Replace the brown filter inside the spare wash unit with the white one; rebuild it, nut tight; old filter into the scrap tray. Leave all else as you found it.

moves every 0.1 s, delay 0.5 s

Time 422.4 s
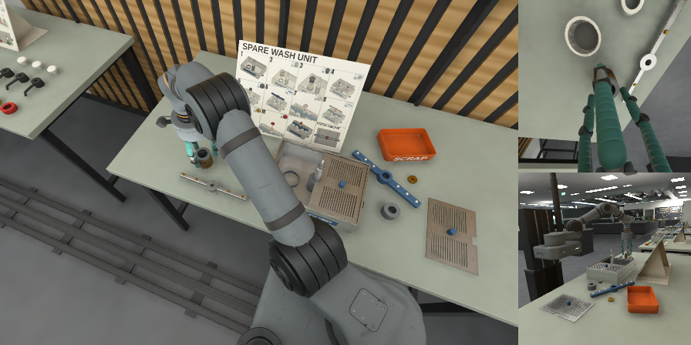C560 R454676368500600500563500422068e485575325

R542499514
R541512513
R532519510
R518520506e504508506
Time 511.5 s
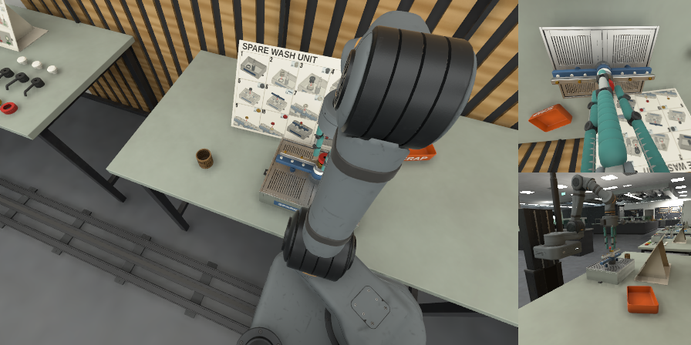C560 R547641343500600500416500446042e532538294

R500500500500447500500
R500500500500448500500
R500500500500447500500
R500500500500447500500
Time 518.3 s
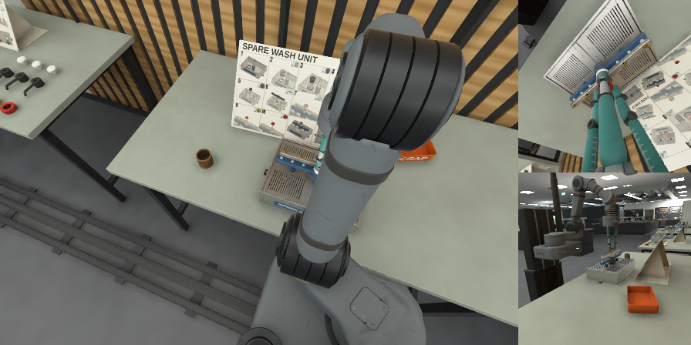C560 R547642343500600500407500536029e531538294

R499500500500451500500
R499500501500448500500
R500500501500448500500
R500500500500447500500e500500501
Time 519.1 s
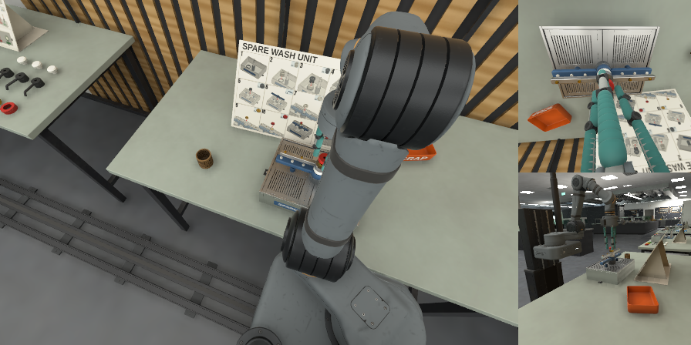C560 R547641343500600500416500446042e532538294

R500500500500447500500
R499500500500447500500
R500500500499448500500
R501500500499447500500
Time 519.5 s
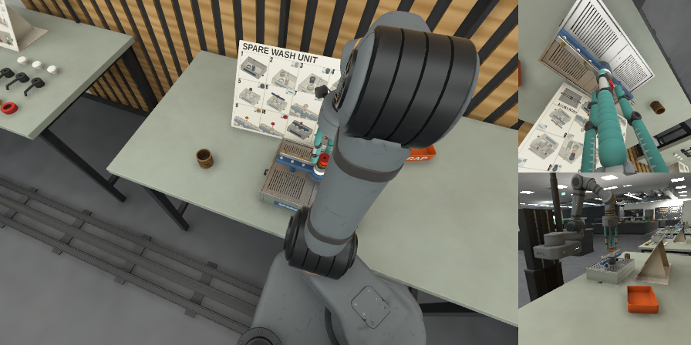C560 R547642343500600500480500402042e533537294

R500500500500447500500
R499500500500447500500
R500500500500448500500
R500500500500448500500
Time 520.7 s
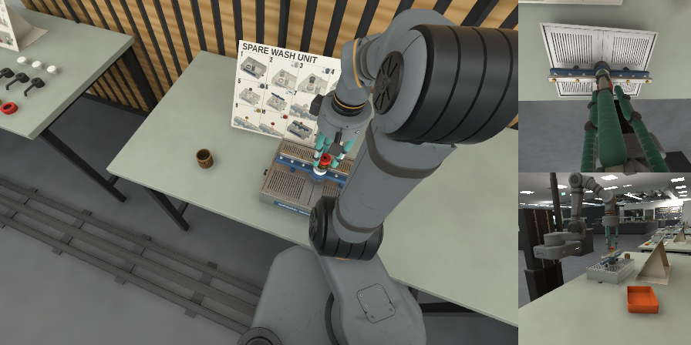C560 R547642343500600500581500559042e541536293

R500500500500448500500
R500500500500448500500
R500500500500447500500
R500500500500449500500e508500502
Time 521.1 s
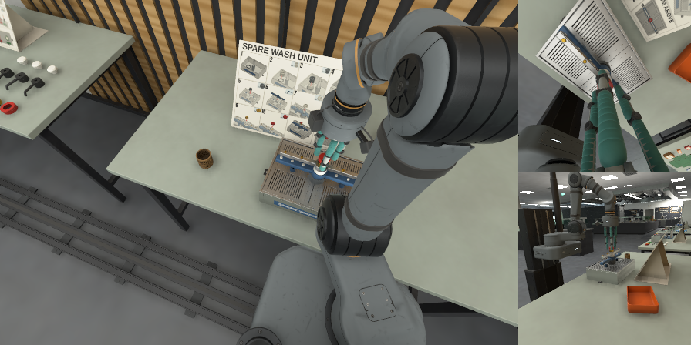C560 R547641343500600500503500600042e545536293

R500500500500456500500
R500500500500466500500
R500500500500481500500
hold
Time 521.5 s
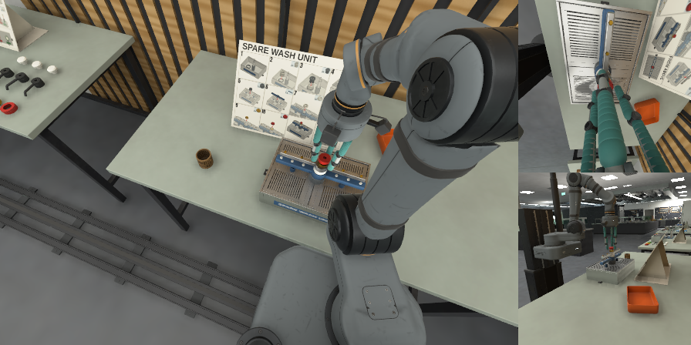C560 R547642343500600500438500578042e550536293

hold
R500500500500503500460
R501500500500508500460
R500500500500523500460
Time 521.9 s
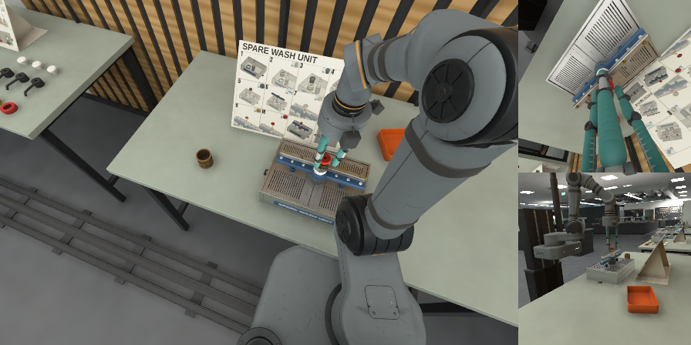C560 R547642343500600500408500538042e552536293

R500500500500539500500
R501500500500548500500
R501500500500552500500
R501500500500553500500
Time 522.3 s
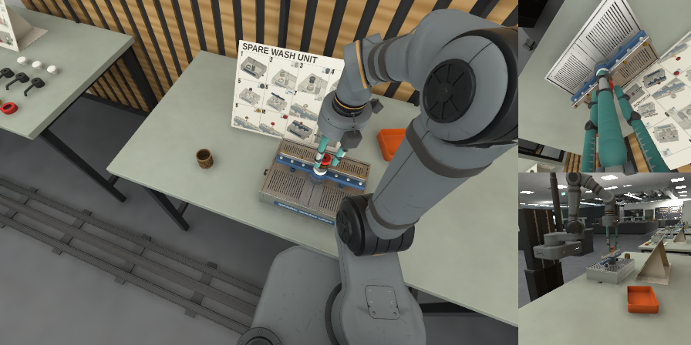C560 R547642343500600500409500542034e552536293

R501500500500554500500
R501500500500553501500
R501500500500553501500
R501500500500553500500
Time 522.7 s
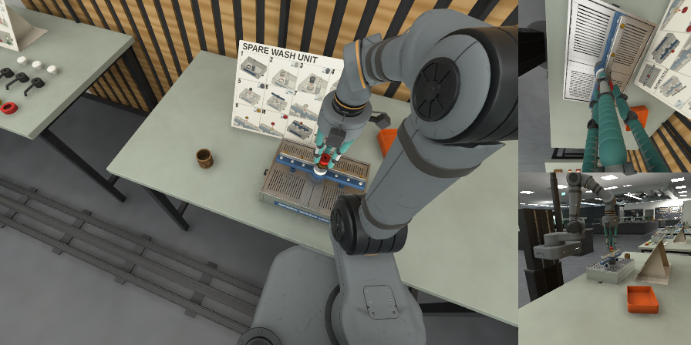C560 R547642343500600500465500594029e549536293

R501500500500553500500
R501500500500553500500
R501500500501552500500
R501500500501552500500
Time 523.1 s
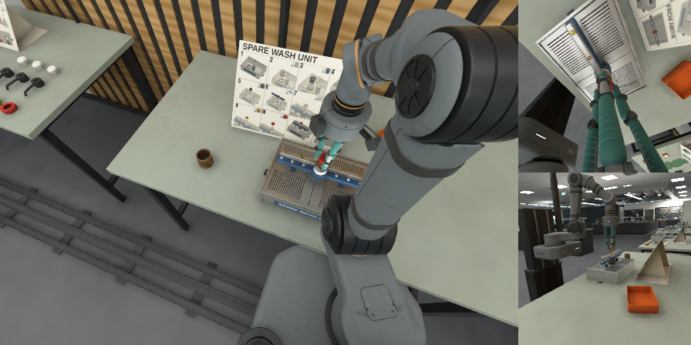C560 R547642343500600500534500594029e545536293

R501500500501553500500
R502500500501553500500
R502500500501554500500e490501500
R502500500501553500500
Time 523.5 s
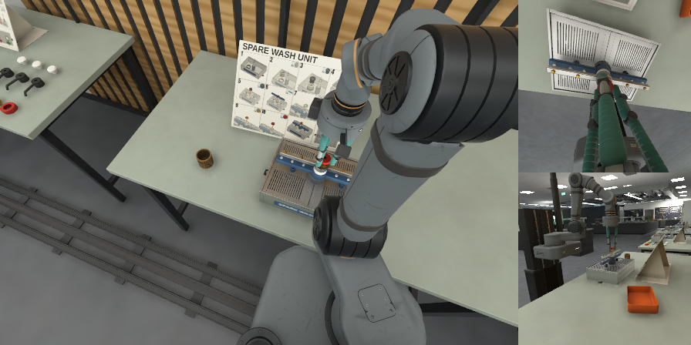C560 R547642343500600499595500532029e542536293

R502500500501553500500
R502500500501553500500
R502500500501553500500
R502500500501553500500
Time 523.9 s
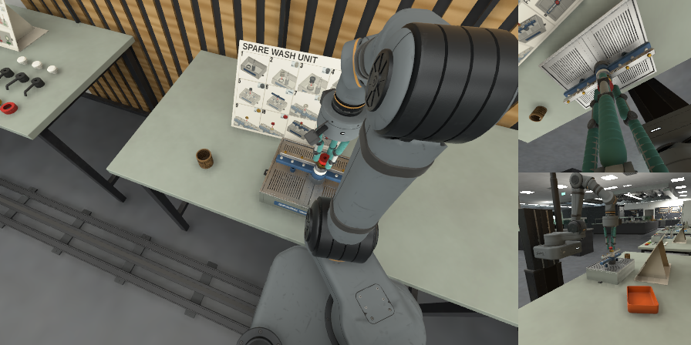C560 R547642343500600499593500463029e538537294

R502500500500552500500
R502500500500552500500
R502500500500553499500
R502500500500553500500
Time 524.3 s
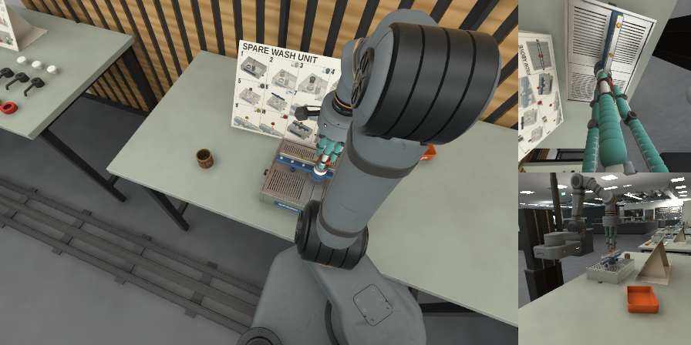C560 R547642343499600500528500404029e536537294

R502500499500553500500
R502500499500553500500
R502500499500553500500
R502500499500553500500
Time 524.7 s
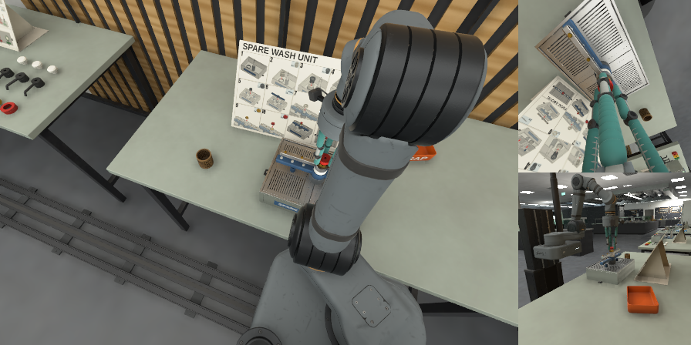C560 R547642343499600500451500413029e533537294

R502500499500551500500
R501500499500543500500
R501500499500534500500
R501500499500519500500
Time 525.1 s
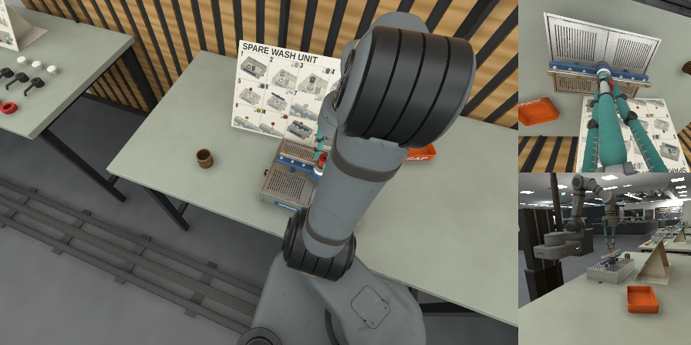C560 R547642343500600500406500465029e532538294

R501500499500506500500
hold
hold
R501500499500497500513
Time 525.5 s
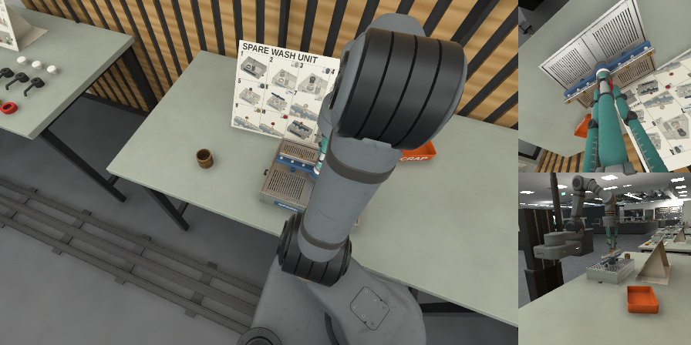C560 R547642343500600500406500533029e531538294

R501500499500492500500
R501500500500476500500
R499500501500460500500
R499500501500451500500
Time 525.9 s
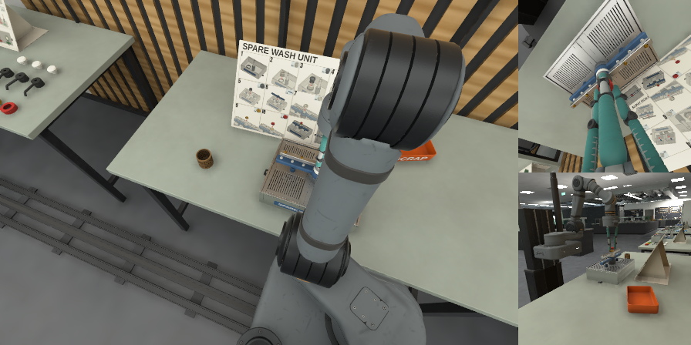C560 R547642343500600500407500536029e531538294

R500500500500448500500
R500500499500447500500
R500500500500447500500
R500500500500448500500e501500500
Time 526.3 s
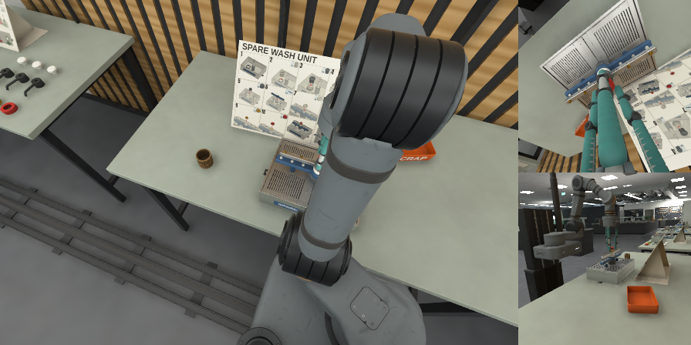C560 R547642343500600500400500502042e531538294

R500500500500447500500
R499500500500447500500
R500500500500447500500
R501500500500447500500
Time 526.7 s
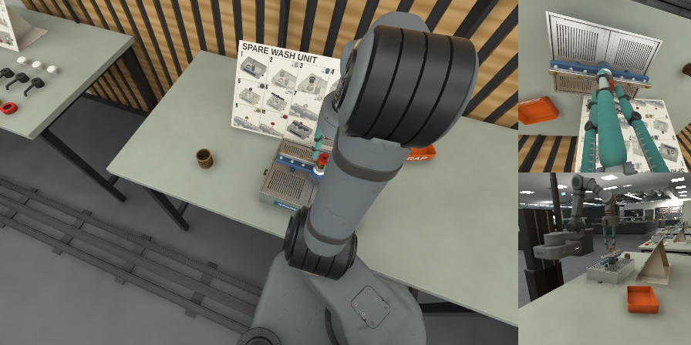C560 R547642343500600500435500424042e533538294

R500500500500447500500
R500500500499447500500
R500500500499447500500
R500500500500447500500
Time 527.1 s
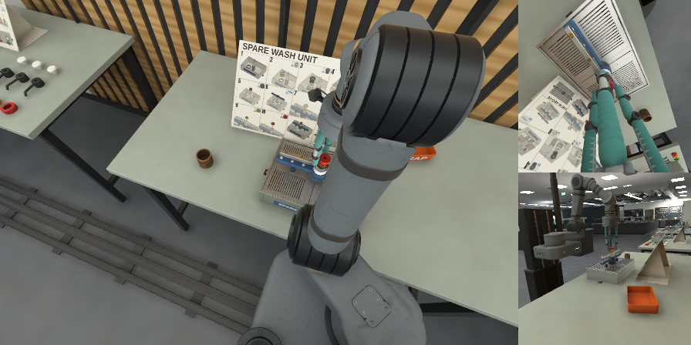C560 R547642343500600500500500400042e534537294

R500500500500448500500
R500500500500448500500
R500500501500448500500
R500500500499447500500e505500500
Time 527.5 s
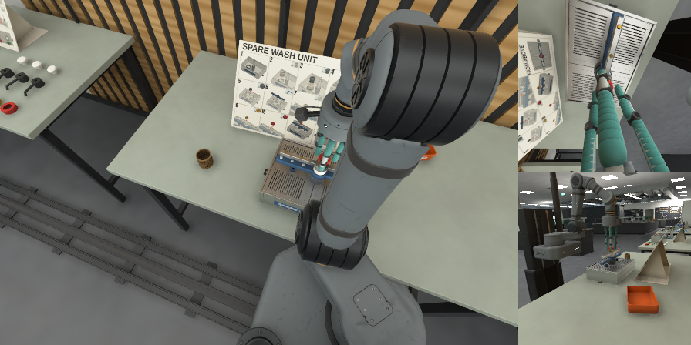C560 R547642343500600500579500438042e536537294

R500500499499446500500
R500500500500447501500
R500500500500448501500
R501500500500447500500
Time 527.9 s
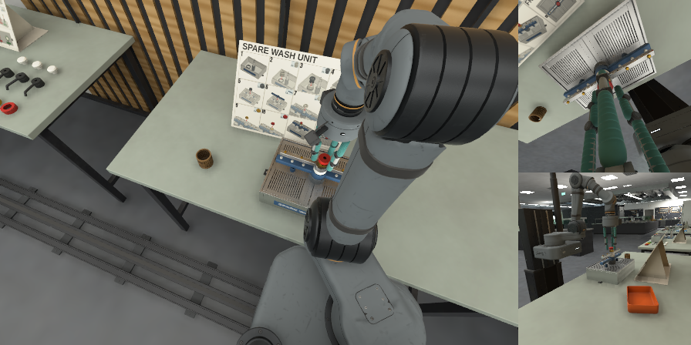C560 R547642343501600500599499513042e540536293

R500500500500447499500
R499500500499447500500
R500500500499448500500e508499502
R501500500500447500500
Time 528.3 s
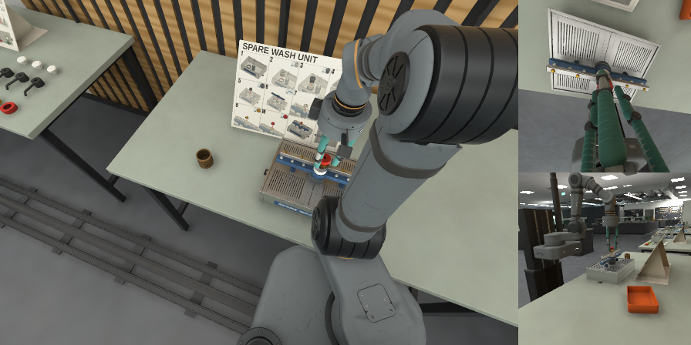C560 R547642343500600500559500580042e543536293

R500500500500447500500
R500500500500447500500
R500500501500449500500
R500500500500457500500
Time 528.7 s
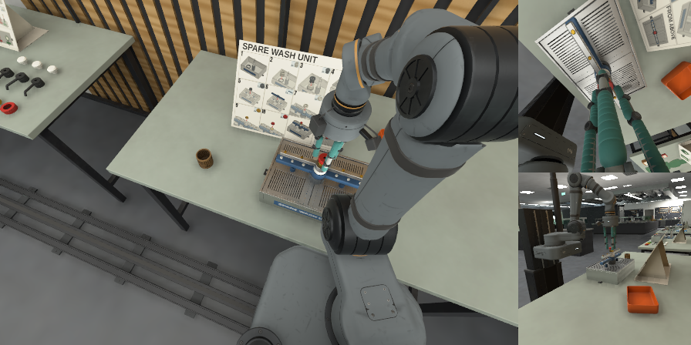C560 R547642343500600500494500600042e547536293

R500500500500466500500
R500500500500481501500
R499500500500494501500
R500500500
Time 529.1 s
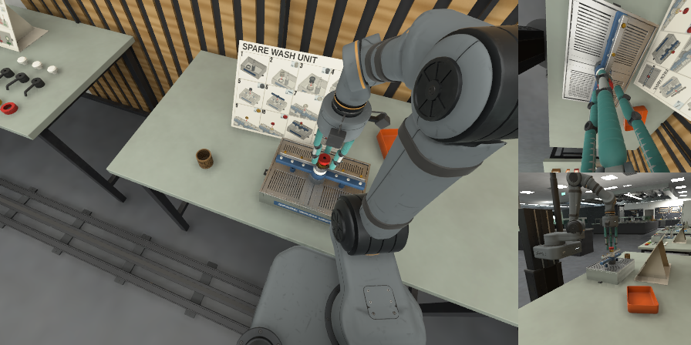C560 R547642343501600500424500565042e552536293

hold
R500500500500501500460
R500500500500503500460
R500500500500507500460
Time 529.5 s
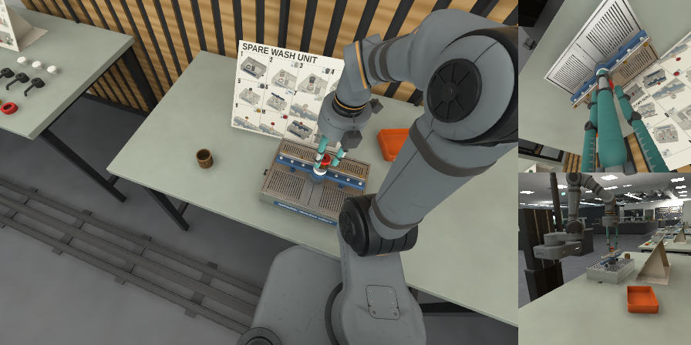C560 R547642343500600500407500537042e554536293

R500500500500523500500e492500500
R500500500500539500500
R500500500500548500500
R500500500500551500500
R501500500500551500500
